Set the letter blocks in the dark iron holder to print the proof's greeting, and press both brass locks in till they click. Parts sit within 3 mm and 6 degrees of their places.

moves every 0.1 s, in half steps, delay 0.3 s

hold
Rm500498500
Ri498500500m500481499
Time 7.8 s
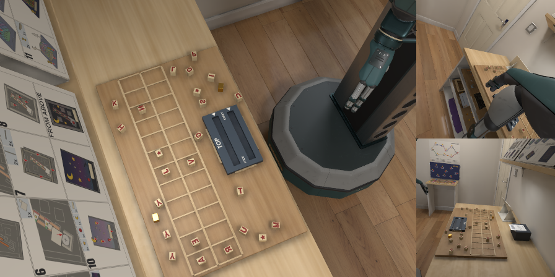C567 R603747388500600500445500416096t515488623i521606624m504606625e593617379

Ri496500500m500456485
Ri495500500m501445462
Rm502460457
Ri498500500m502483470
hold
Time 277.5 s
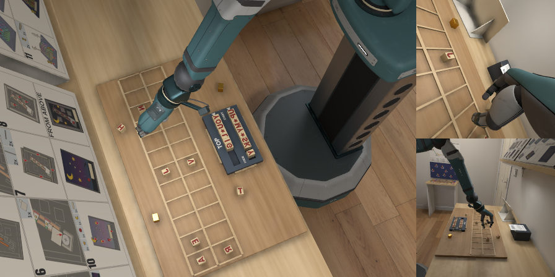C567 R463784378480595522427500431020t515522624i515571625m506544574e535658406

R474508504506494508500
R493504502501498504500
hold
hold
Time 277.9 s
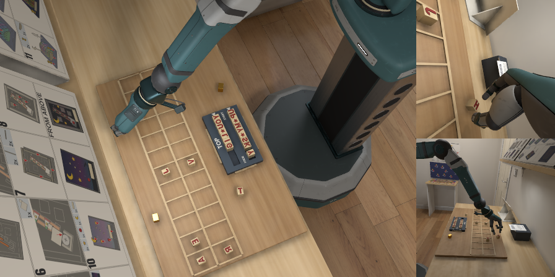C567 R445787381465589529437501423020t515522624i515571625m506544574e531670409

R497510497501498503500
R496520492
R497524495
R501520498t500505500i500496500
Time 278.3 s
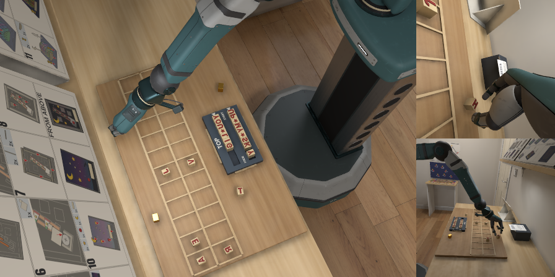C567 R444787381463588529437500422020t515522624i515571625m506544574e531671409

hold
R502504501t500505500i500496500
Rt500504500i500496500
Rt500504500i500496500
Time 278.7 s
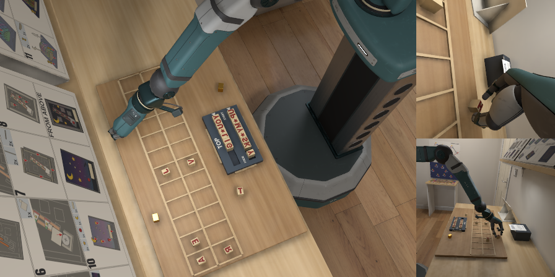C567 R443792380462588529438500421019t515523624i515570625m506544574e530675408

Rt500504500i500495500
Rt500503500i500495500
Rt500499500i500499500
Rt500502499i500498499m500500499
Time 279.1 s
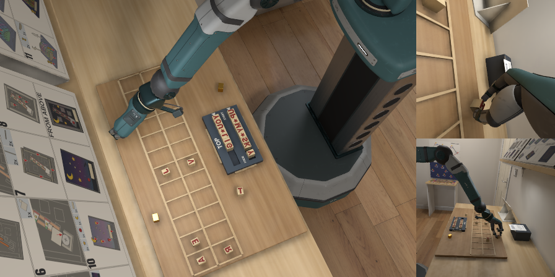C567 R443792381462588529438500421010t515529624i515565625m506544574e530675408

Rm500500498
Rt500504499i500497499m500500497
R498500499494508492500
R496500499488518486500m500500498
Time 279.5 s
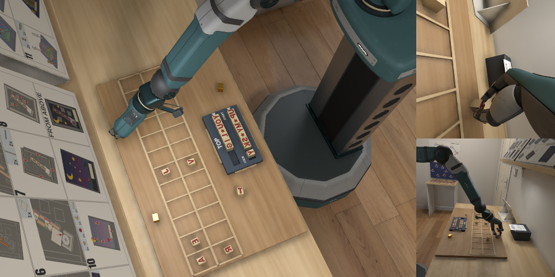C567 R443792381462588529438500421009t515530624i515563625m506544574e530675408

R496498501481526481500
R496498501479532479500
R496498501477534480500
R497500501476536482500
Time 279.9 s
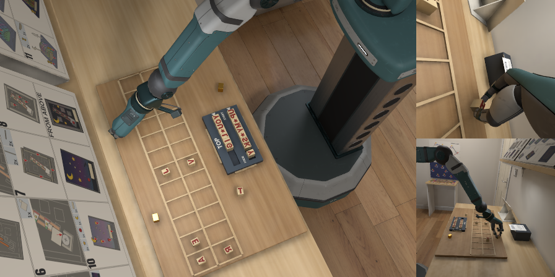C567 R443792380468591528433500425008t515531624i515562625m507544571e530676408

R497500501476536484500
R497500503477536487500
R499502504476536488500
R499502504476538490500
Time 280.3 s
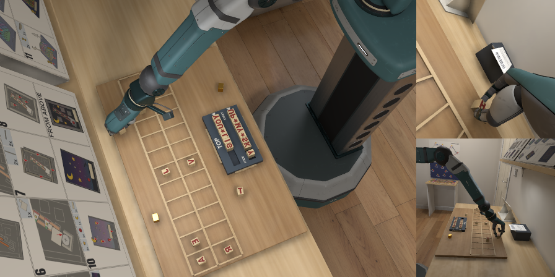C567 R443792380488598517417499445008t515531624i515562625m507544570e529677410

R499502504473538492500
R499502504475538494500
R501502504474536496500
R501500503473536498500
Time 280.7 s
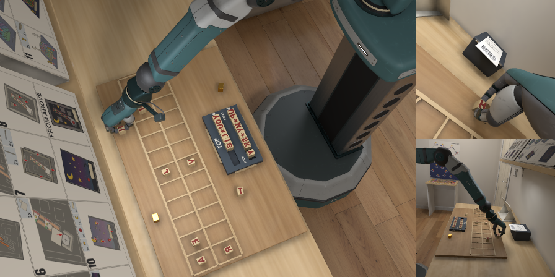C567 R443792380500600500405500469008t515531624i515562625m507544570e529677411

R501502503471536499500
R501502504470534501500
R503502505474530504500
R503498503478524504500
